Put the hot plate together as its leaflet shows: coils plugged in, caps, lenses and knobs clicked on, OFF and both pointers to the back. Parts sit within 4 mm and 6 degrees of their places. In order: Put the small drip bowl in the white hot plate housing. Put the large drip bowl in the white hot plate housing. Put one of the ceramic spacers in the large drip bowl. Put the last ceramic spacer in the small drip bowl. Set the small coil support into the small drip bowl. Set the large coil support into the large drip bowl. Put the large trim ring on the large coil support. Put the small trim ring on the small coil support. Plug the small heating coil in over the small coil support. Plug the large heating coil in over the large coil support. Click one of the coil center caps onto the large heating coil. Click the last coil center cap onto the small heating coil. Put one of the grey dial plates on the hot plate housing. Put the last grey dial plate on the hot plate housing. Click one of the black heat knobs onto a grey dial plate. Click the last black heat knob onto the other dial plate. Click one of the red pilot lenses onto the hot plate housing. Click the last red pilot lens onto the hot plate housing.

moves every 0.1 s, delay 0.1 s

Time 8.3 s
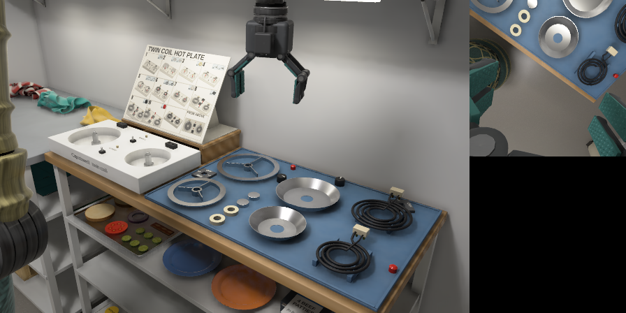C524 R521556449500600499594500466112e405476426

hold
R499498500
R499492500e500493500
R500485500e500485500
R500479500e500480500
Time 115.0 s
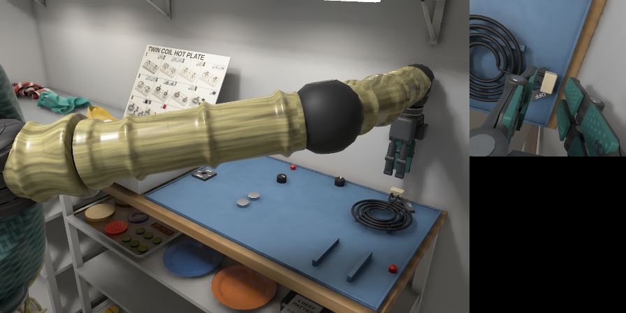C524 R615620496499600500563501577035e539551404

R499507501
hold
hold
hold
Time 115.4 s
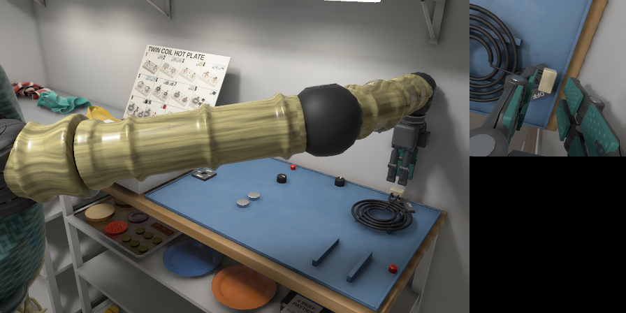C524 R616623496500600500563501577035e539552404

hold
R499506500
R499513500
R500516500
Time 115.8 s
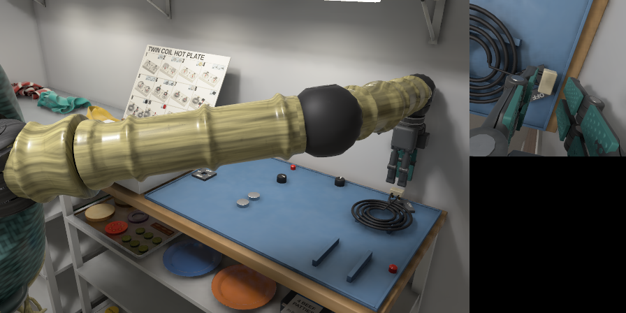C524 R616626496500600500563500577035e539553404

R500514500
R499511500
R499507501
R499504500
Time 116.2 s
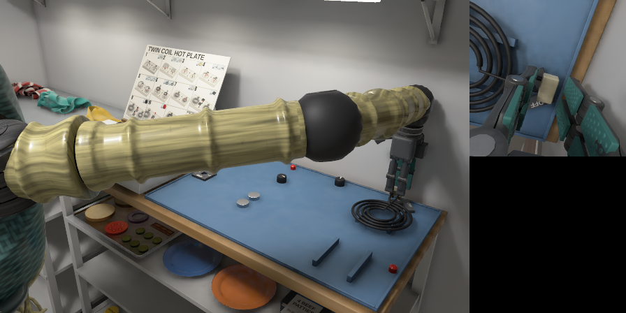C524 R616631496500600500563500577035e540555405

R499501500
hold
hold
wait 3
R498499501
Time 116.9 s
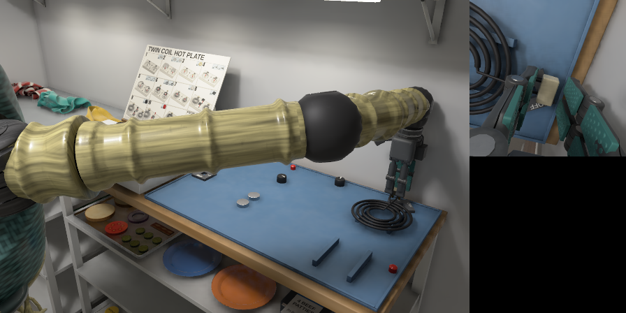C524 R616632496500600500563500577035e540555404

hold
R499498500
hold
R500499500500500500465
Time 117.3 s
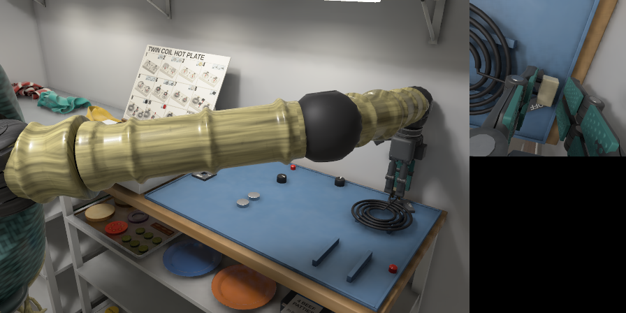C524 R616631496500600500563500577035e540554404

Re500503499
hold
hold
R498498500
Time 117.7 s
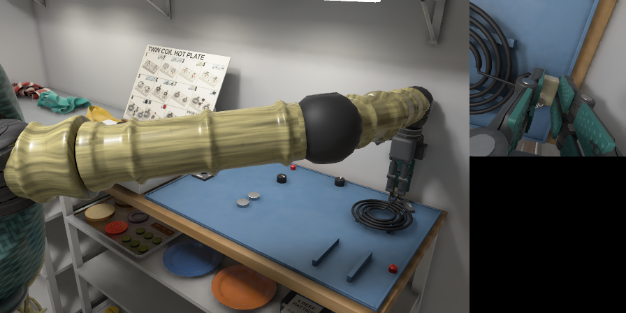C524 R616631496500600500563500577020e540555404

R496489501
R492480503
R477480508
R461485514e499491489
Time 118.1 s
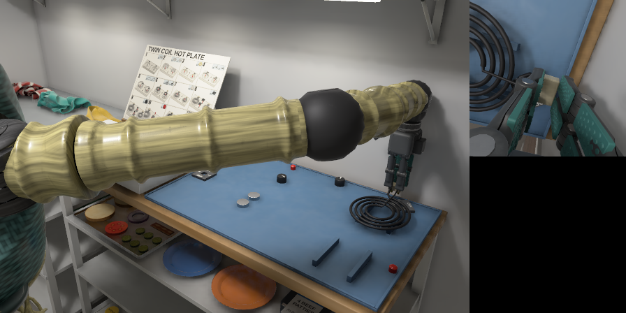C524 R611626497500600500563500577020e539552401

R453490517e499494489
R450492518e499493492
R449495518e499493495
R456496516e499494498
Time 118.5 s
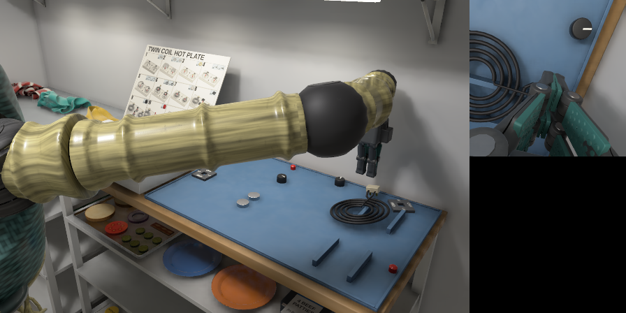C524 R590622505501600500563500577000e539548397

R476498509e500498501
R492499503
hold
hold
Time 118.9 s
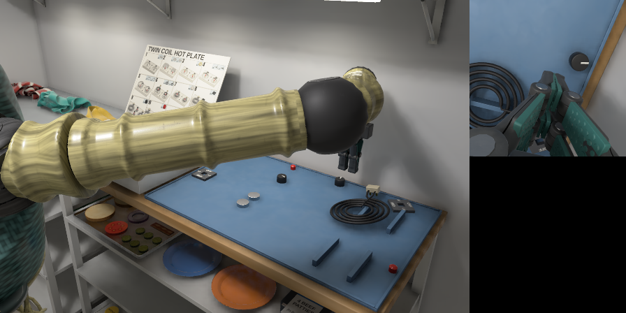C524 R584622507500600500563500577000e539548397

R508500498498499497535
R518501495495498495500
R525502493494498494500
R527503493493497493500
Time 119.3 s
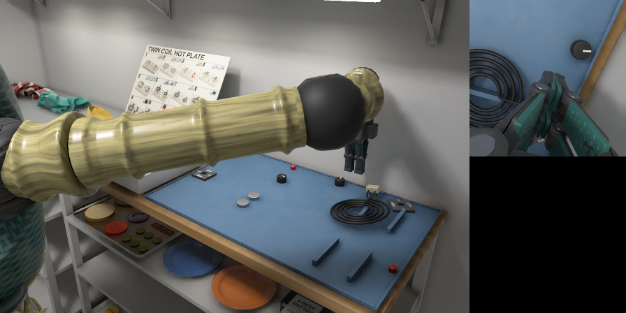C524 R591623505506600494562501579000e539546400

R524502493494497493500e500501510
R518500495496498494500
R510500497498499496500
R503500499499500498500
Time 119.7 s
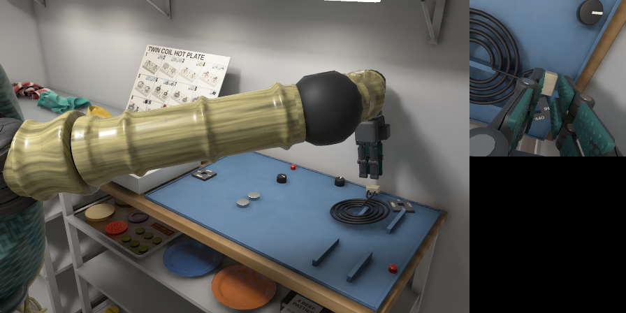C524 R599623503514598488559502581035e538546403

hold
hold
hold
hold
R501506500
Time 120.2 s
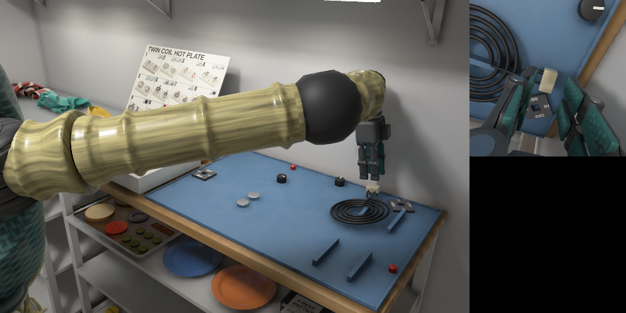C524 R599624503514598488559502580035e538546403

R502513499
R502516499
R502514499
R501511499
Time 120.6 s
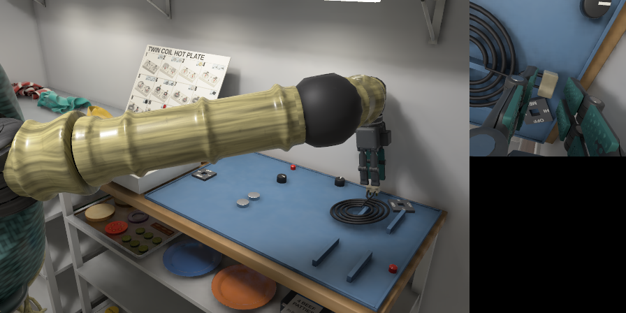C524 R600629502514598487559502580035e539549404

R500507499
R499504500
R499501500
hold
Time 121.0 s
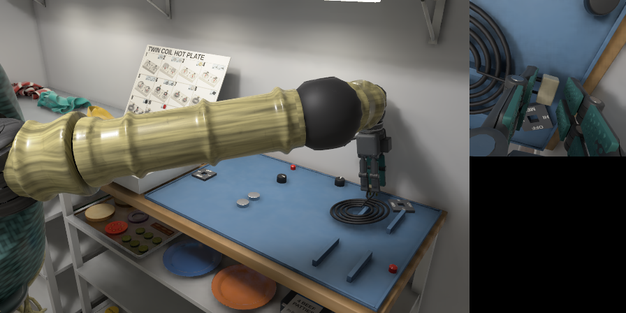C524 R601633502514598488559502580035e539549404

hold
R499499500500500500465
hold
hold
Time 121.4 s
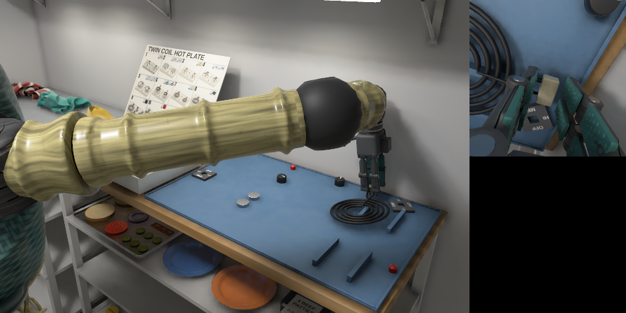C524 R601632502514598488559502580020e539549404

hold
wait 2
R499493500
R498482501e499496496
R488474504e499492497
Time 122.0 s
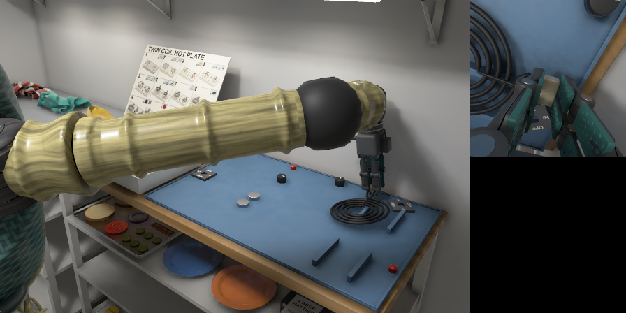C524 R601631502514598488559501580020e539549403

R473473509e498488497
R460478514e498488500
R452487517499500501500e498491501
R448493518500500502500e498492503
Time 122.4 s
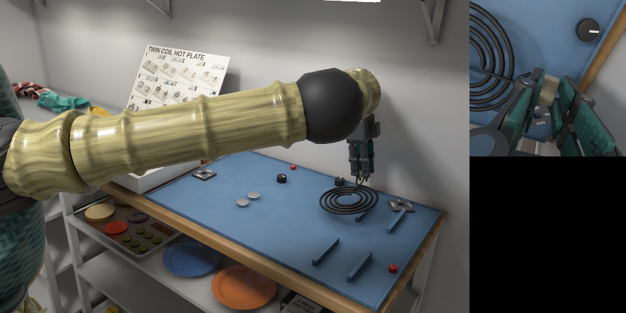C524 R588621507515598489559500580020e538544402

R447495518e498492506
R447494519500500502500e498492509
R447493519500500503500e498493511
R446494519e498494513
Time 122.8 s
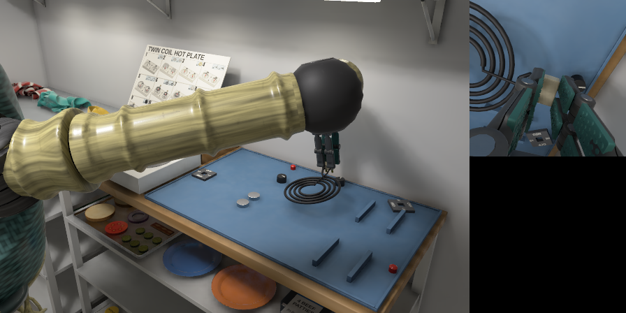C524 R562619516513599490560500580020e537541404

R447494519500500502500e498494515
R447495519e497493517
R447495518500500502500e496492519
R446494519500500502500e496493521
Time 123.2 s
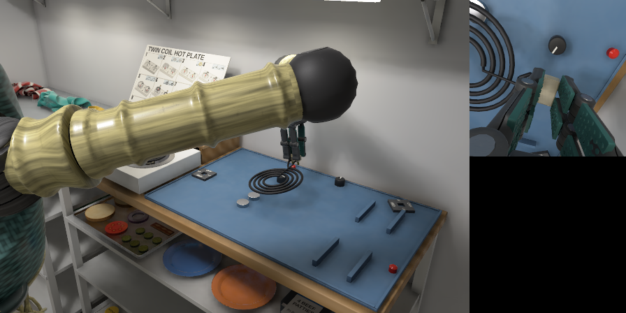C524 R542617523512599491560500580020e536537411

R448493519500500502500e495491522
R448494518500500502500e494491525
R447494518500500502500e494493526
R448494519e493493528
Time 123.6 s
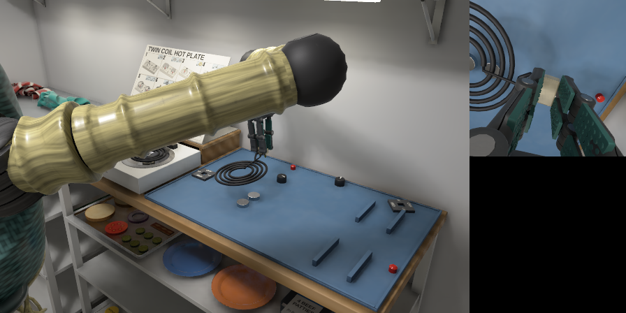C524 R515614532510599493561500580020e534534421

R448495520500500502500e491492530
R449495521500501502500e490494532
R449494522e488493534
R449494524500500502500e486492536
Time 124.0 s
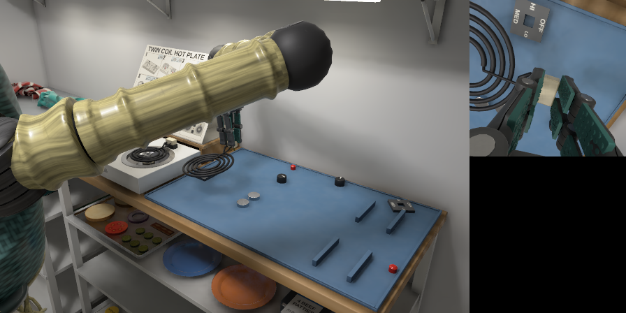C524 R493612541508599493561500579020e529530435

R451494525501500502500e485493536
R452494526e484495537
R452494527500500502500e481495539
R452495528500500502500e479496540
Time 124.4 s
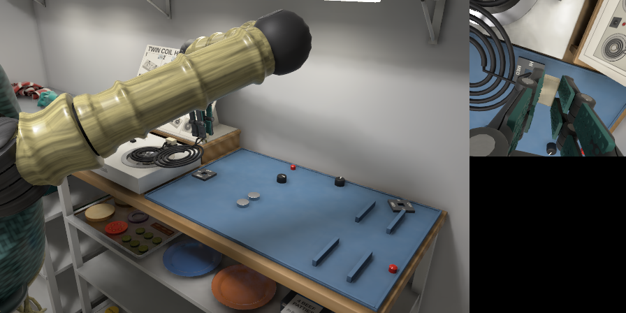C524 R471610553506600495562500579020e522527451

R453494529501500502500e478497539
R454494530e476497539
R456495531501500501500e475499538
R456495533501500501500e473500538
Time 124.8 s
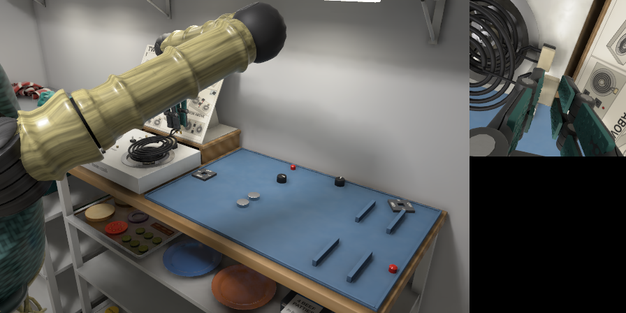C524 R454608565505600496562500578020e511526469

R456494534501500502500e471500537
R457494534e469501537
R458494535501500501500e467502536
R458494536e466503535
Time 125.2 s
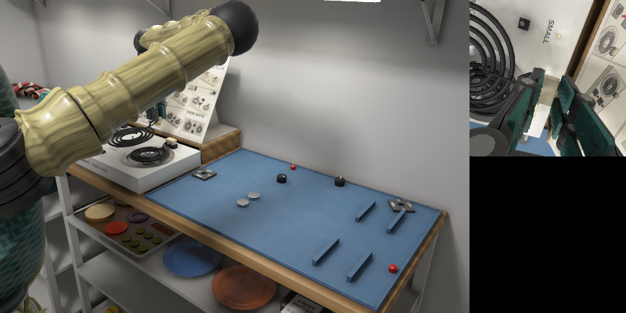C524 R434606580504600497562500578020e497526486

R459494536501500502500e465505534
R459494536e463505532
R460495536501501501500e461506531
R460496536501501501500e460508530
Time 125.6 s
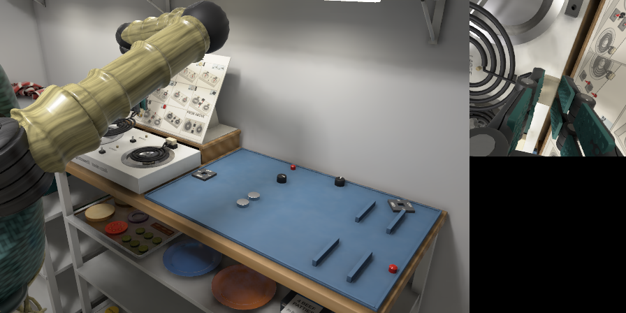C524 R414604598502600498563500578020e480528501

R461500534501500502500e460509528
R467510529e466513523
R478523520e477518518
R489529511e490519510
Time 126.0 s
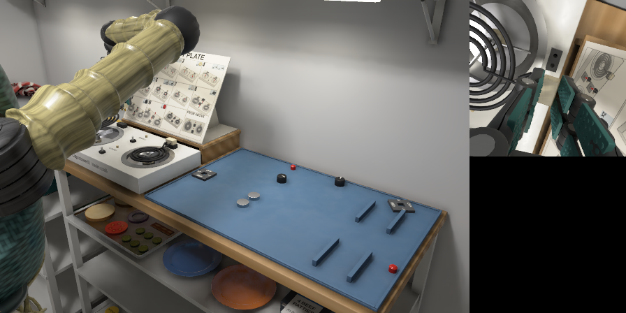C524 R400607610501600499563500577020e465534512

R498527504501500501500
R502517500
R501507499
R500502500
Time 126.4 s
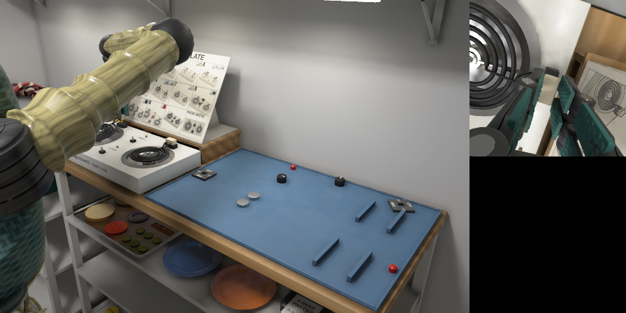C524 R398617612500600500563500577020e464539513

hold
hold
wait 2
R502500500
hold
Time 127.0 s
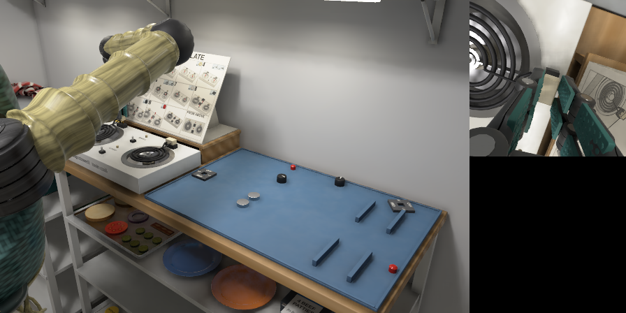C524 R398617612500600500563500577020e464539513

hold
hold
R500500500499500500500
R500500500498500501500
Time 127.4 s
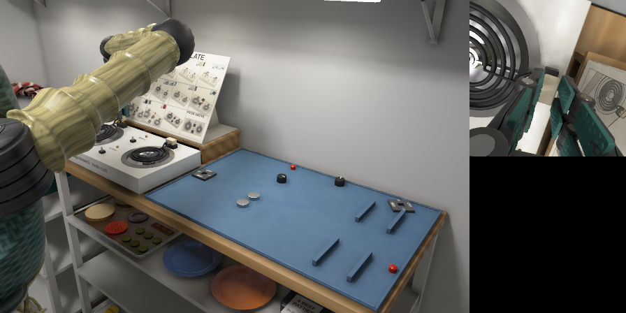C524 R399617612500600500563500577020e464539513

R500499500497500502500
R500498500497500503500
R500498500497500503500
R501499500496500503500
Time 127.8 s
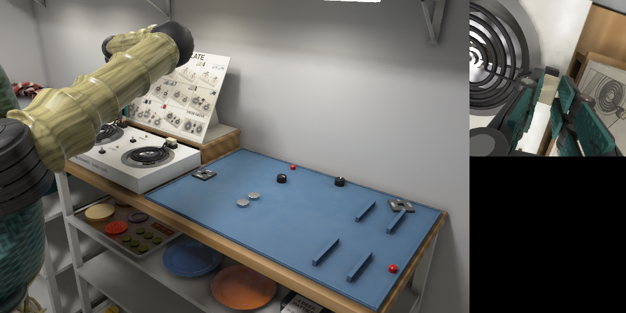C524 R399617612497600495563506577000e464540514

R500501500497500503500
hold
hold
R500499500
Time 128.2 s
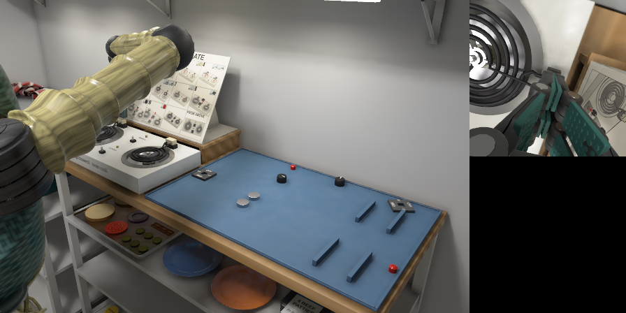C524 R399617612494600493563510577000e464542514

R500500500500500500532
hold
hold
hold
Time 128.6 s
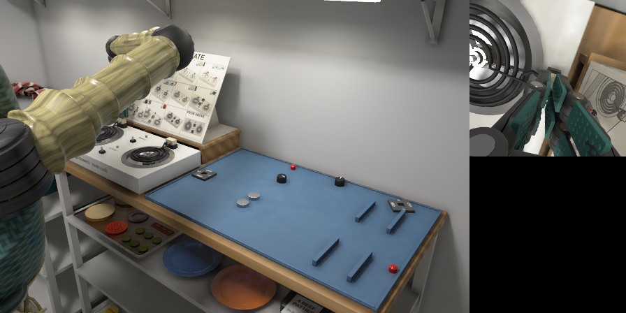C524 R399617612494600493563510577028e464542514

hold
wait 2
R499500500501500499500
R499500500502500498500
R499500499502500498500
